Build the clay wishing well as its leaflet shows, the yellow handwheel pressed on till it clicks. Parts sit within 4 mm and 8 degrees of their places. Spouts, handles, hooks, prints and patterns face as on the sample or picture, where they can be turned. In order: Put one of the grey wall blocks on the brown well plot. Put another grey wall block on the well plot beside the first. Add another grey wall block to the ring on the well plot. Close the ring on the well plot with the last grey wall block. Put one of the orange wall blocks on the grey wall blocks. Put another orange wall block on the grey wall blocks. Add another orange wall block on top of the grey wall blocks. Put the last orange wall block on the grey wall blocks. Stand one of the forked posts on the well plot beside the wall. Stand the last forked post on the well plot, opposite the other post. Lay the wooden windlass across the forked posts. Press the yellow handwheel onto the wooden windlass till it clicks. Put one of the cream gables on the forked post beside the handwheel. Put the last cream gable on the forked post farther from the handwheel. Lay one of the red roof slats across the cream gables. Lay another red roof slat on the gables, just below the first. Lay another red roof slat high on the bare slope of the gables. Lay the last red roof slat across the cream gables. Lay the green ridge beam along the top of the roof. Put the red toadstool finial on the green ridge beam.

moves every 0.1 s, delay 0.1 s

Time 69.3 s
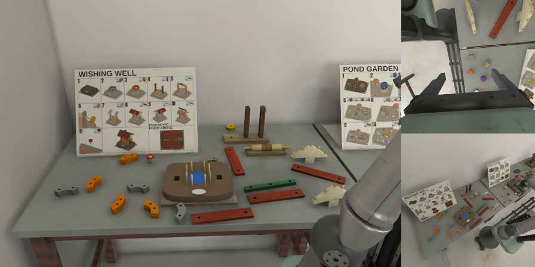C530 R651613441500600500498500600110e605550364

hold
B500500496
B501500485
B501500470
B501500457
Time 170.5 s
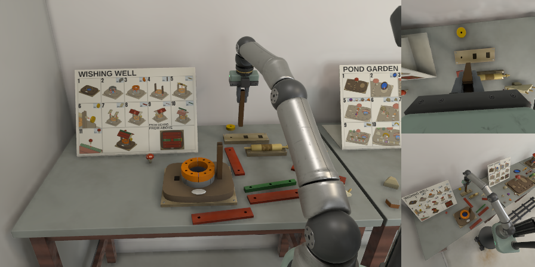C530 R541632548500599514600500502018e562589453

R455483477
R456487473
R457491470500500501500e490477480
R459495467e493477478
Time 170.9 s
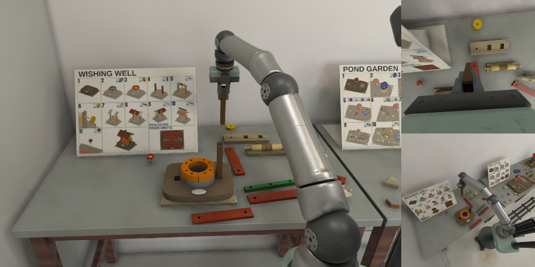C530 R520625537500599514600500502018e553582447

R461498465
R461499463
R462499463
R462500464
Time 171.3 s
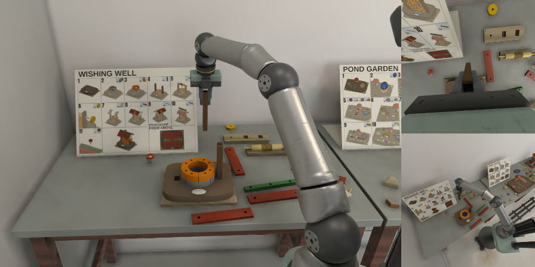C530 R502624522499599514600501502018e549572437

R461500464
R462500463
R464502462500501500500
R469507460
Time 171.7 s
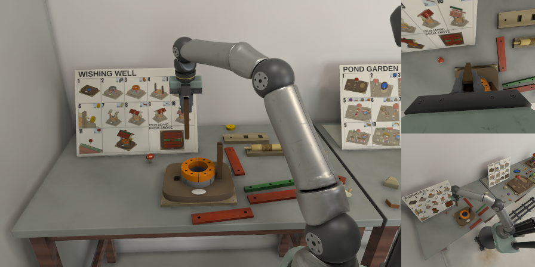C530 R485624506499599514600501501018e543567428

R475513458e498488481
R486521457e504486480
R495527458e507485478
R503528462e509486480
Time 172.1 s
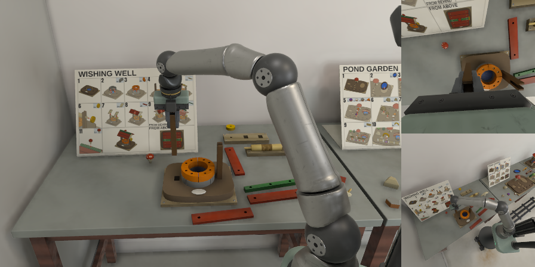C530 R476632487499599514600500501018e541562419

R507526469
R506519479
R503512487
R502506494
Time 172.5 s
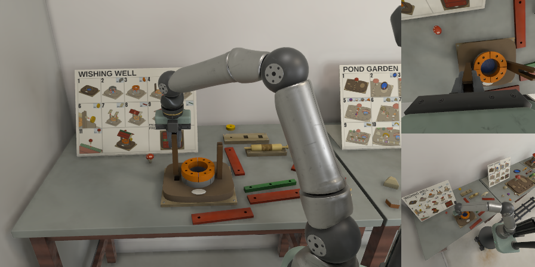C530 R478642475499599514600501501018e544557412

hold
hold
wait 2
R500501500
R500503499500499500500
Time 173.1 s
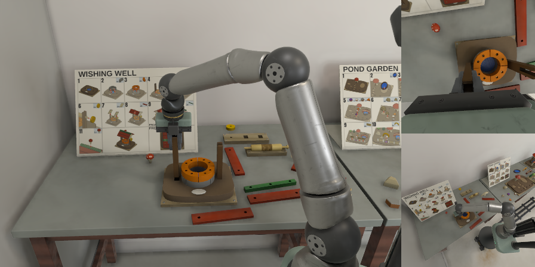C530 R478643474499599514600501501018e545556411

R500504498
R500504498
R500505499
R501505500
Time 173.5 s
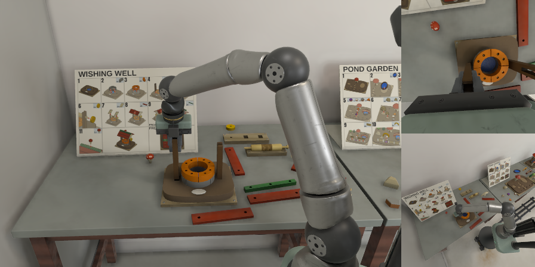C530 R478645473499599514600501502018e545556411

R500505500
R500505500
R500506500
R500506500
